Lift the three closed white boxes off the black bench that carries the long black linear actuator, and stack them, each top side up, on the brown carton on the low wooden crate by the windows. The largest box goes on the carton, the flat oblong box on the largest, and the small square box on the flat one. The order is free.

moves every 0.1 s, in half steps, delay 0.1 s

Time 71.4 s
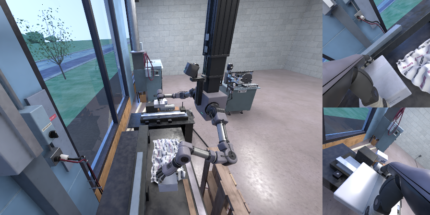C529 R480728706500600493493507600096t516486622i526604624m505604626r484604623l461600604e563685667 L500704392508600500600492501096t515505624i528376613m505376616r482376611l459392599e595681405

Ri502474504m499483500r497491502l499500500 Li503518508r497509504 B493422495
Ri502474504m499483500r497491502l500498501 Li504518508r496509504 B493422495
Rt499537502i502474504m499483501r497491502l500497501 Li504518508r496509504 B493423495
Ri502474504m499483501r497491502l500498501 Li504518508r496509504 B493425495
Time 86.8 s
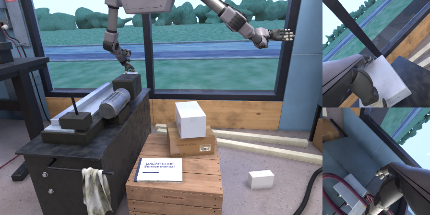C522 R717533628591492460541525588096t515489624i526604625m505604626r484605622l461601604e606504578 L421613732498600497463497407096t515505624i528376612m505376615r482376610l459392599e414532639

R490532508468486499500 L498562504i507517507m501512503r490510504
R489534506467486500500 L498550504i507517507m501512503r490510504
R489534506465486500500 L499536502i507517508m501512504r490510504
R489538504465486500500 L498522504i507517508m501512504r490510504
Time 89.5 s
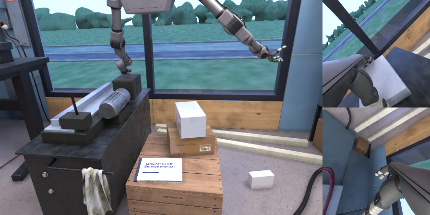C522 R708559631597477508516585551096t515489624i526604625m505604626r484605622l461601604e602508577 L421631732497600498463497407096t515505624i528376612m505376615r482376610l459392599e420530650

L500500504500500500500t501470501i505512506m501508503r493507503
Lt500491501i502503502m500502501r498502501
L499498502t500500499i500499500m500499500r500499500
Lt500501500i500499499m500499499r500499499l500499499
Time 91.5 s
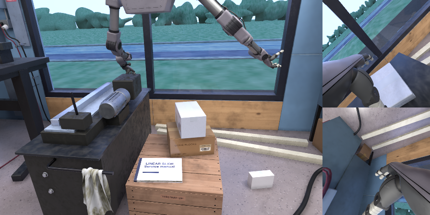C522 R704570629595482525511596527096t515489624i526604625m505604626r484605622l461601604e601509577 L421611734497600499464498407096t515536608i529371607m505371609r481370605l456380589e412532637

R478552481465484504500 L488396521502498496500
R477552479464484506500 L488392527502498495500
R476552476464484506500 L490394526502498495500
R477552474464484506500 L489396524502498495500
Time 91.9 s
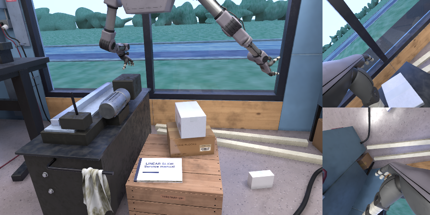C522 R699582625592494539506600503096t515489624i526604625m505604626r484605622l461601604e600510577 L418589738500600501466501406096t515536608i529372608m505371609r481371605l456380589e403529636

R476552471464484506500 L491394525502498495500
R474552471464484506500 L491396525501500494500
R473552468464484506500 L492394523501500494500
R471550467465484509500 L493394521502500495500
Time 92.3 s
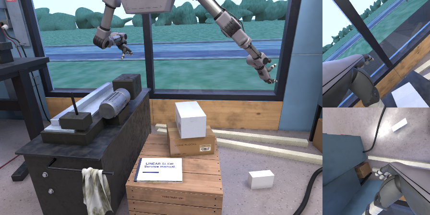C522 R693594619586509550503597477096t515489624i526604625m505604626r484605622l461601604e599511577 L417566743504600502467504406096t515536608i529372608m505371609r481371605l456380589e392523640

R471550463465484509500 L495392520502500495500
R471550458465484509500 L495394520502500495500
R471550458465484509500 L495392520502500495500
R470548456465484510500 L497390516501502494500
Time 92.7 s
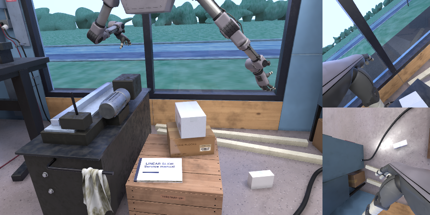C522 R686605611579527555502588453096t515489624i526604625m505604626r484605622l461601604e597512577 L416543748507600505467507406096t515536608i529372608m505371609r481371605l456380588e381513646

R468546455466484511500 L499390513501502494500
R467544452466484511500 L498392510502502495500
R466542449466484511500 L499394508
R466540445466484511500 L500390504500502496500
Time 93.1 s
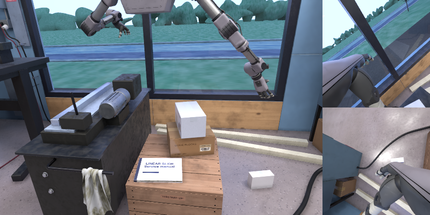C522 R679615601569547555503574433096t515489624i526604625m505604626r484605622l461601604e596514577 L416520750511599506466509406096t515536608i529372608m505371609r481371605l456380588e370499653

R466538445466482513500 L502390501500502496500
R464536444466484513500 L502392496499502497500
R464534444466484513500 L505394489498504499500
R464530440466484513500 L505392480499504502500
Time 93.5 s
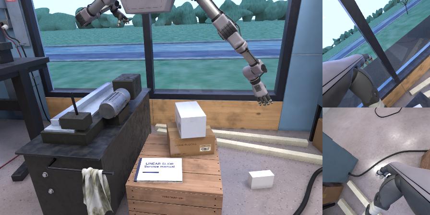C522 R671624588558566549507556417096t515489624i526604625m505604626r484605622l461601604e595515577 L416497749513599505465509407096t515536608i529372608m505371609r481371605l456380588e363483658

R464528440467484514500 L503396473498502504500
R463526437467484514500 L503400460495502506500
R464522440467484516500 L503410449493502510500
R462520434467484516500 L502424437493500515500
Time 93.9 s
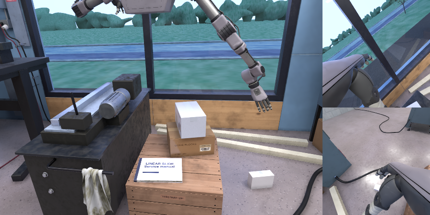C522 R662630575544582537513535407096t515489624i526604625m505604626r484605622l461601604e594516576 L417476741507600502463505407096t515536608i529372608m505371609r481371605l456380588e358469660

R462518434468486517500 L498442436493498516500
R463514437469486515500 L498460446494498513500
R469510447474488515500 L500478467497500507500e495472496
R477506459480492511500e497504503 L500492485497500503500e501500503
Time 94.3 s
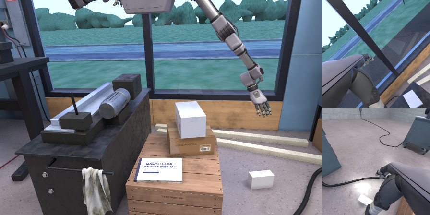C522 R654633561532592522520516403096t515489624i526604625m505604626r484605622l461601604e592517575 L416467730498600499464498407096t515536608i529372608m505371609r481371605l456380588e355458658

R486504472486494507500e499502513
Re500500509 L500500500
R497500497e501500503
Re501498503 Le502502501
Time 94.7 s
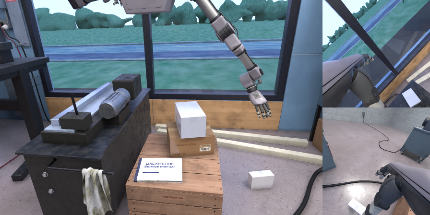C522 R652634557528594517522511403096t515489624i526604625m505604626r484605622l461601604e592517577 L416466729498600498464498407096t515536608i529372608m505371609r481371605l456380588e355457657

hold
R501500503
Le506512507
hold
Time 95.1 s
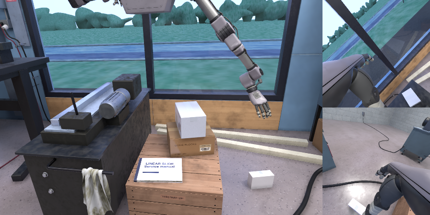C522 R652634557528594517522511403096t515489624i526604625m505604626r484605622l461601604e592517577 L416466729498600498464497407096t515536608i529372608m505371609r481371605l456380588e355457657

hold
hold
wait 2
Rr501489501l501498501
Rt500499500i500501500m500501500r504459493l505478506
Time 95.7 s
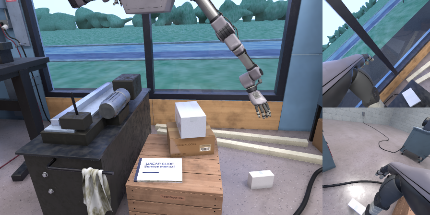C522 R652634557528594517522511403096t515489624i526604625m505604626r484604622l461601604e592517577 L416466729498600498464498407096t515536608i529372608m505371609r481371605l456380588e355457658

Ri500502500m500502500r505442470l511448494
Rt500498500r503452448l512441466
Rr501479455l507464454
Rr500496476l501491467
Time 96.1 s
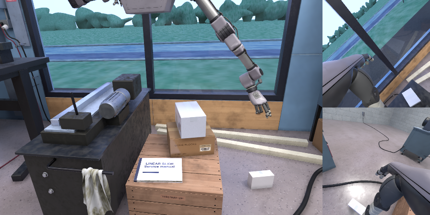C522 R652634557528594517522511403096t515489623i526605624m505606626r489540581l473539585e592517577 L416466729498600498464498407096t515536608i529372608m505371609r481371605l456380588e355457658

Rr500500492l499502486
Rl500501494
Re501500503 Le506514507
R500504500e501504503 L500504500e506518507
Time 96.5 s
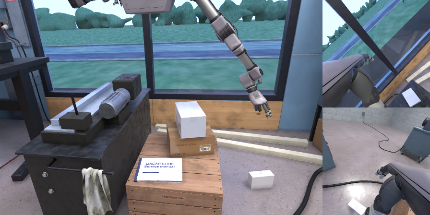C522 R652634557528594517522511403096t515488623i526606624m505606626r489540566l473538561e592517577 L416466729498600498464497407096t515536608i529372608m505371609r481371605l456380588e355457658

R500510500e500510500 L500510500e504522506
R500518500e500518500 L500518500e501522503
R500526500e500526500 L498524499e500524500
R500532500e500532500 L498530499e500532500
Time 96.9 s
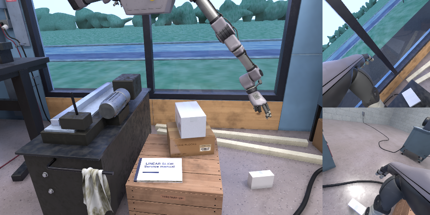C522 R652637557528594517522511403096t515488623i526606624m505606626r489540566l473538560e592520577 L417469729498600498464498407096t515536608i529372608m505371609r481371605l456380588e355462658

R500536500e501536498 L500536500e500538500
R500542500e503540517 L500544500e496532494
R500550500e504544520 L500550500e492524488
R500556500e500546509 L500554500e491522487
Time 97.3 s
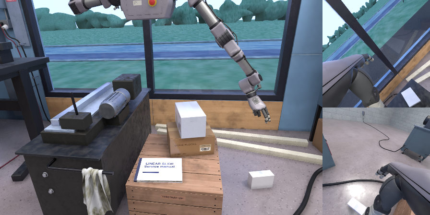C522 R652645557529594517522511403096t515488623i526606624m505606626r489540566l473538560e592529579 L416478729498600498464497407096t515536608i529372608m505371609r481371605l456380588e355469657

R501554498e498546499 L499552497e495530491
R503554497e500546500 L501550498e499542497
R504552500e500546500 L500546500e500546500
R504554500e500546500 L500548500e500546500
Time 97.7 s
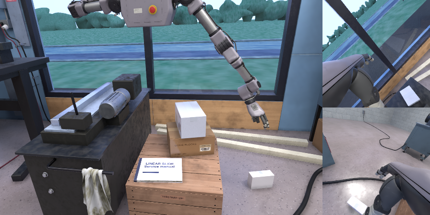C522 R651655557529594518523511403096t515488623i526606624m505606626r489540566l473538560e592539579 L417489729498600498464497407096t515536608i529372608m505371609r481371605l456380588e354477656

R504552500e500544500 L498544499e500546500
R504556500e500546500 L498548499e500544500
R504554500e500546500 L500548500e500544500
R505554498e500544500 L500546500e500544500
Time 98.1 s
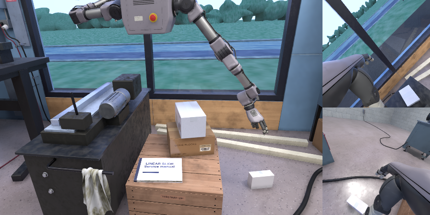C522 R651665557529594518523511403096t515488623i526606624m505606626r489540566l473538560e592549579 L417499729498600498464497407096t515536608i529372608m505371609r481371605l456380588e354486656

R505554498e500544500 L498546499e500546500
R505556498e500546500 L498548499e500546500
R504552500e500544500 L498546499e503552503
R504554500e500546500 L500546500e501552503
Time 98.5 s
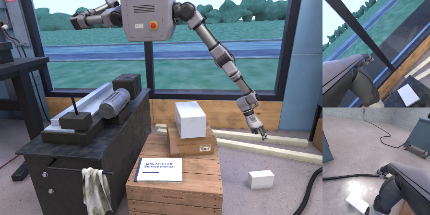C522 R651675557529594518523511403096t515488623i526606624m505606626r489540566l473538560e592559579 L416509729498600498464497407096t515536608i529372608m505371609r481371605l456380588e354497656

R504552500e500544500 L500546500e500546500
R504554500e500546500 L499548497e499542497
R503554497e500544500 L499548497e498542499
R505552498e500544500 L500544500e501550503
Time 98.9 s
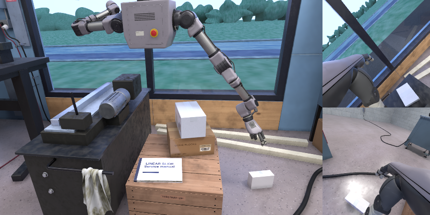C522 R651685557529594518523511403096t515488623i526606624m505606626r489540566l473538560e592569579 L417519729497600498464497407096t515536608i529372608m505371609r481371605l456380588e354506656

R504552500e500546500 L500546500e501552503
R504552500e500544500 L500546500e502548501
R504554500e500546500 L498550499e500546500
R503552499e500544500 L498546499e500546500
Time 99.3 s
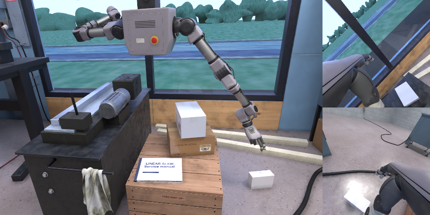C522 R651695557529594518523511403096t515488623i526606624m505606626r489540566l473538560e592579579 L417529729498600498464497407096t515536608i529372608m505371609r481371605l456380588e354517656

R504552500e500544500 L498546499e501548503
R504554500e500546500 L500548500e500546500
R504552500e500546500 L500548500e500546500
R503554497e500546500 L501548498e500546500
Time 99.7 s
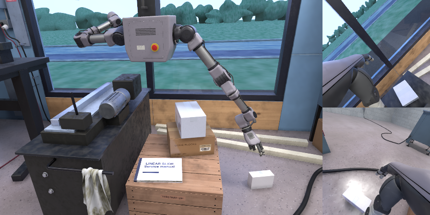C522 R651705557529594518523511403096t515488623i526606624m505606626r489540566l473538560e592589579 L417539729498600498464497407096t515536608i529372608m505371609r481371605l456380588e354526656

R503554497e500546500 L499546497e500546500
R504552500e500544500 L498546499e502548501
R504554500e500544500 L500546500e500546500
R504552500e500544500 L500546500e500548500
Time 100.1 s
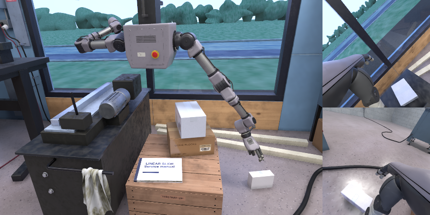C522 R651715557529594518523511403096t515488623i526606624m505606626r489540566l473538560e592599579 L416549729498600498464497407096t515536608i529372608m505371609r481371605l456380588e354537656

R503552497e500544500 L498546499e500546500
R505552498e500544500 L498548499e500546500
R504552500e500546500 L500546500e501552503
R504546500e502544501 L500540500e507562510
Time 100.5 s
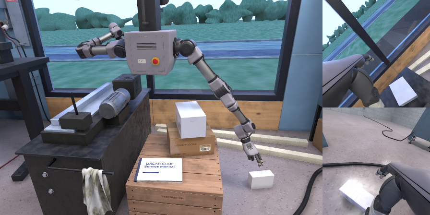C522 R651725557529594518523511403096t515488623i526606624m505606626r489540566l473538560e592609579 L416559729498600498464497407096t515536608i529372608m505371609r481371605l456380588e354547656

R504540500e498542479 L500534500e511574518
R503530499e498532479 L500528500e508554512
R501520498e498522490 L501522498e504530506
R500512500e500512500 L498514499e500512500
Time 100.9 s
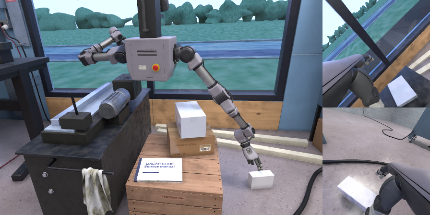C522 R652733557528594517522511403096t515488623i526606624m505606626r489540566l473538560e592616577 L417565729498600498464498407096t515536608i529372608m505371609r481371605l456380588e355558658

hold
R499502502 L500502500
hold
hold
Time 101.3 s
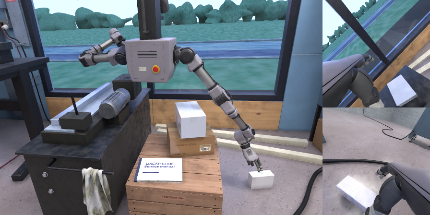C522 R652734557529594517522511403096t515488623i526606624m505606626r489540566l473538560e592617577 L416566729498600498464498407096t515536608i529372608m505371609r481371605l456380588e355558658

hold
hold
hold
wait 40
R500504500e499502497 L500504500e503512503
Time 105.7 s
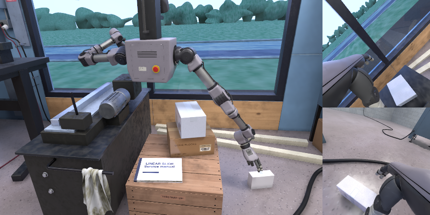C522 R652734557528594517522511403096t515488623i526606624m505606626r489540566l473538560e592617577 L417566729498600498464498407096t515536608i529372608m505371609r481371605l456380588e355558658

R500514500e499514497 L500514500e503522503
R500528500e500528500 L500528500e501532503
R500542500e504538520 L498542499e496528494
R500554500e503546519 L498554499e491522487
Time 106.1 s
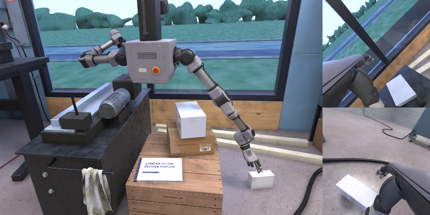C522 R652738557528594517522511403096t515488623i526606624m505606626r489540566l473538560e592622578 L417571729498600498464498407096t515536608i529372608m505371609r481371605l456380588e355563658

R499560502e499550508 L500558500e491520485
R501556498e498546499 L498550499e496532494
R503552497e500544500 L498544499e500546500
R507552499e500546500 L500544500e501550503
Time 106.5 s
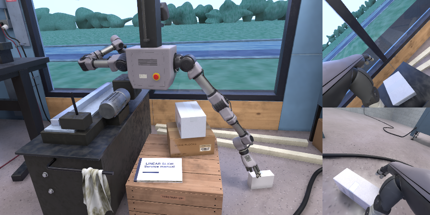C522 R651749557529594518523511403096t515488623i526606624m505606626r489540566l473538560e592632579 L416582729497600498464497407096t515536608i529372608m505371609r481371605l456380588e354570656

R506552501e500546500 L500546500e501550503
R504550500e502544501 L500544500e502554505
R503538499e498540479 L498532499e511572518
R503522499e498524479 L499518497e510552516
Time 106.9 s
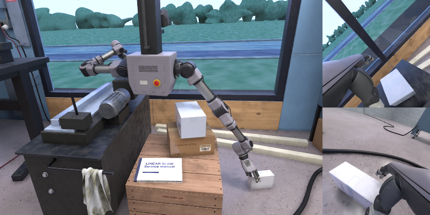C522 R651759557529594517522511403096t515488623i526606624m505606626r489540566l473538560e592642578 L416591729498600498464497407096t515536608i529372608m505371609r481371605l456380588e355583658

Re499506493 L501506498
Le500500500
hold
hold
